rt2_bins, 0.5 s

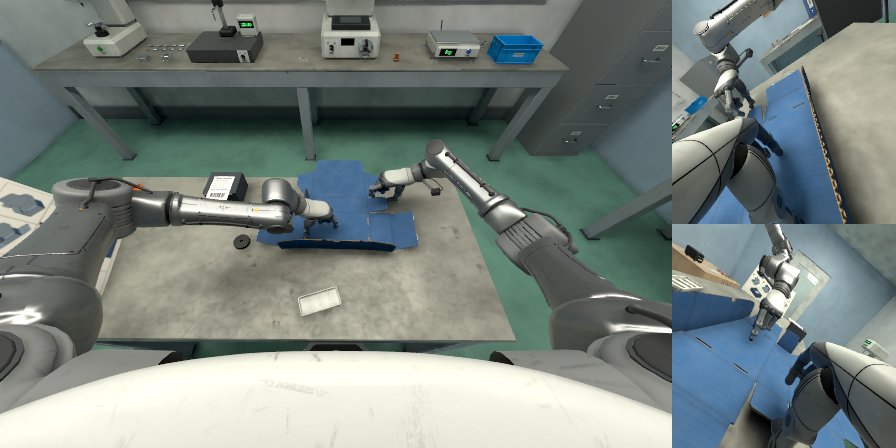R 666 -164 38, 2 32 -95, 4 95 32, 31, tips 14 16 123, 17 81 123, 7 47 80, -11 44 72. L 543 47 17, 1 -2 -100, -31 95 -2, 60, tips 10 2 134, 15 -99 136, 7 -49 70, -11 -46 62. Base. Head 0 56. Camera 121 -2 677, 56 0 -83, 0 -100 0

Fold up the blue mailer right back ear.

0 130 146 151 173 126 127 220 128 130 128 128 128 128 128 128 128 128 128 128 128 128 128 128 128 128 117 128 131 128 128 126 127 128 129 133 128 129 132 128 128 128 128 128
